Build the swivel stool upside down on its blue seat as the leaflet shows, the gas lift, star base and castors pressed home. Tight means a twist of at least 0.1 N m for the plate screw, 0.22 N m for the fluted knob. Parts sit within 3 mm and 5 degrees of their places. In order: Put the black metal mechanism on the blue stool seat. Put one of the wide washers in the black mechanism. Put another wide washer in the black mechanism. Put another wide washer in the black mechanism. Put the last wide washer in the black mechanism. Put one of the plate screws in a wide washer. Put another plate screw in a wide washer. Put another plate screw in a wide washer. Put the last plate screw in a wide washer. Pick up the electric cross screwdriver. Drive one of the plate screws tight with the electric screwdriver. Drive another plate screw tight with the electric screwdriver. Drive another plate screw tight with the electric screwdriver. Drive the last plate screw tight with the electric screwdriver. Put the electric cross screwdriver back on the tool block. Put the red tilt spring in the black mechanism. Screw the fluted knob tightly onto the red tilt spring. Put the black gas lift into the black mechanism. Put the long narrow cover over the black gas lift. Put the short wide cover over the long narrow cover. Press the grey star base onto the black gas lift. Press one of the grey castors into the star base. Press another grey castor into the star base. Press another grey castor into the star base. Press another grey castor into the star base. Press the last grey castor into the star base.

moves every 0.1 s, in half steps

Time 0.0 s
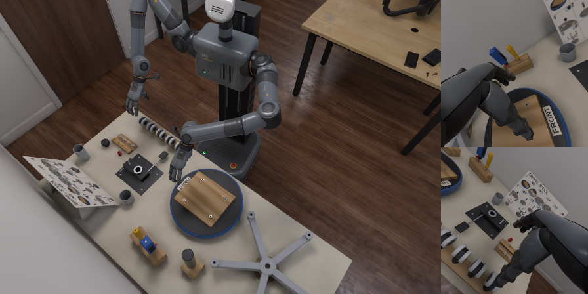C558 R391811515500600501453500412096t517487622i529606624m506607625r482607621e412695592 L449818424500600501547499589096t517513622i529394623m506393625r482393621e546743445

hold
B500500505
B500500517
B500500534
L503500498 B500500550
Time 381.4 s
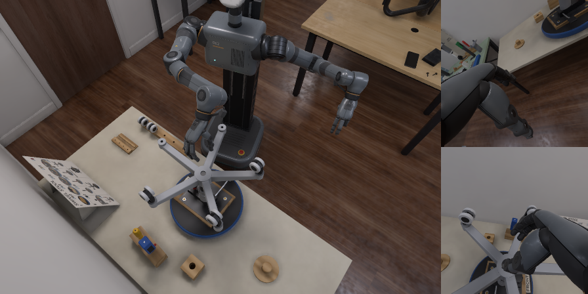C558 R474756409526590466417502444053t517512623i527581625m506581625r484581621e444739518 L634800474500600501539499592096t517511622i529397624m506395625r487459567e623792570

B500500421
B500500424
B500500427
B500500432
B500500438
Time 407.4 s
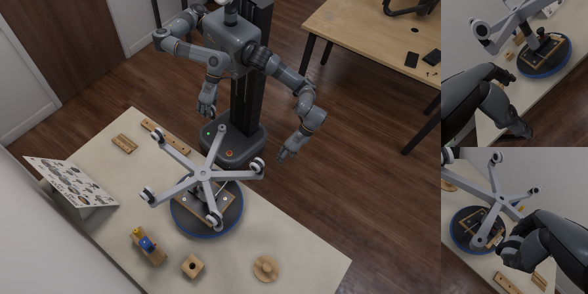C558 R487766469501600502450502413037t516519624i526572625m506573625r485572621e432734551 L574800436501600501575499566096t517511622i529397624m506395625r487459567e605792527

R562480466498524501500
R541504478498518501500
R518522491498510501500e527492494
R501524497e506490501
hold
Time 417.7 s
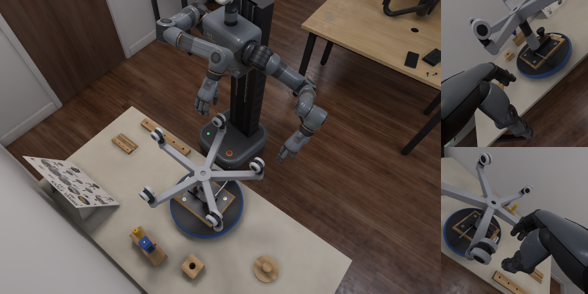C558 R482759468501600502443502418052t517513624i527580625m506582625r484581621e432724553 L574800436501600501575499566096t517511622i529397624m506395625r487459567e604792527

R401498539500492500500
R404498540501492502500
R404500540501494502500
R405500541500494500500
R406500546500494500500
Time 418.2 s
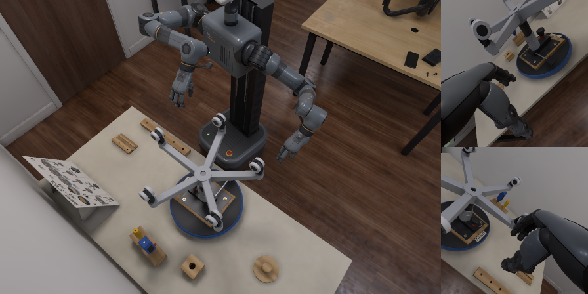C558 R458759479501600502448502414052t517513624i527580625m506582625r484581621e411728571 L574800436501600501575499566096t517511622i529397624m506395625r487459567e604792527

R408500549501494502500e445510577
R410500553501494502500
R412500556500494500500
R414500559500494500500
R416500565500494500500
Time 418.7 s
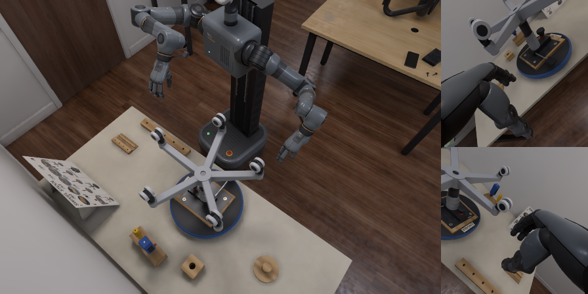C558 R431759495500600501454501411052t517513624i527580625m506582625r484581621e398733594 L574800436501600501575499566096t517511622i529397624m506395625r487459567e604792527

R420500568500492500500e479506598
R424500570501492502500e485506601
R427500575501494502500e494506600
R429500578500494500500e504502603
R431500580500494500500
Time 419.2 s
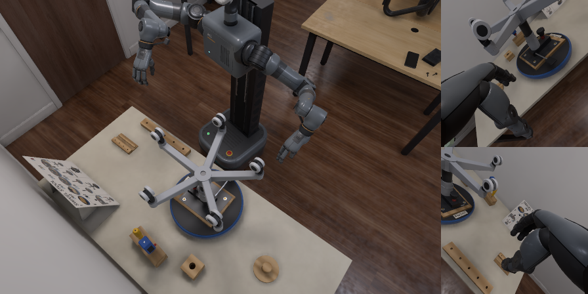C558 R410759515500600500461500408052t517513624i527580625m506582625r484581621e395735623 L574800436501600501575499566096t517511622i529397624m506395625r487459567e604792527

R432500579500494500500
R433502580502494499500
R435506579503494501500
R436514576501494502500
R441520570500494500500
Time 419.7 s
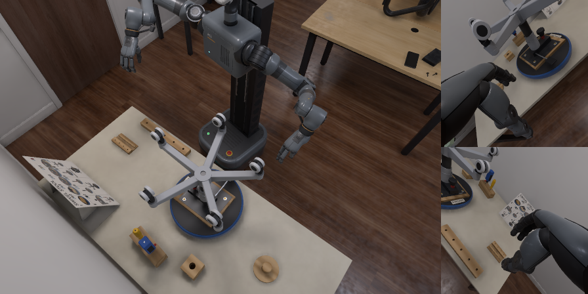C558 R392761538500600500466500406052t517513624i527580625m506582625r484581621e404732649 L574800436501600501575499566096t517511622i529397624m506395625r487459567e604792527

R460524548500496500500
R478526524500498500500
R491518508
hold
hold
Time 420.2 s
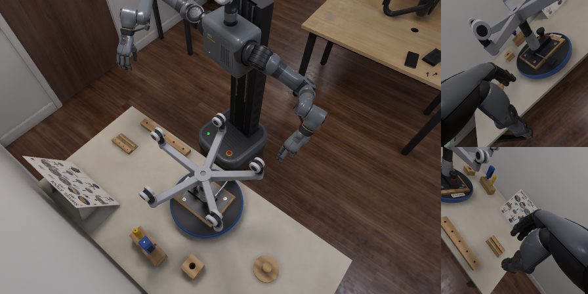C558 R386766545500600500469500405052t517513624i527580625m506582625r484581621e409730656 L574800436501600501575499566096t517511622i529397624m506395625r487459567e604792527

hold
hold
hold
hold
hold
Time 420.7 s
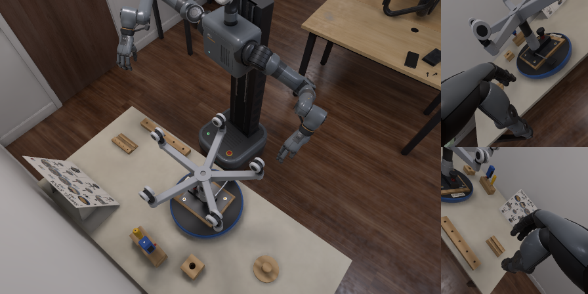C558 R386766545500600500469500405052t517513624i527580625m506582625r484581621e409730656 L574800436501600501575499566096t517511622i529397624m506395625r487459567e604792527

hold
hold
hold
hold
hold
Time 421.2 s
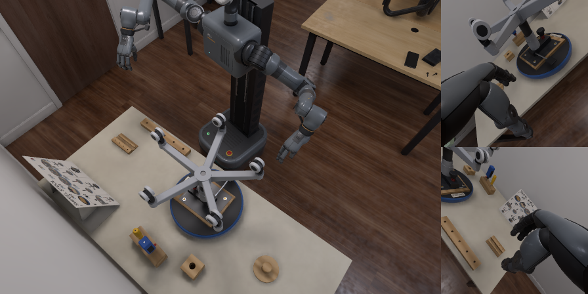C558 R386766545500600500469500405052t517513624i527580625m506582625r484581621e409730656 L574800436501600501575499566096t517511622i529397624m506395625r487459567e604792527

done
